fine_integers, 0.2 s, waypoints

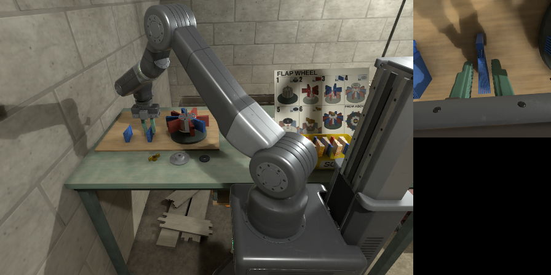R 513 -452 53, 0 0 -100, -100 -1 0, 25. Base. Camera 214 399 558, 4 -84 -54, -100 -3 -3
51295,-45177,5258,22278,-22134,41,2496,0,0,0

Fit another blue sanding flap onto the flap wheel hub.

51221,-45110,4752,22432,-21948,11,2412,7,-3,5
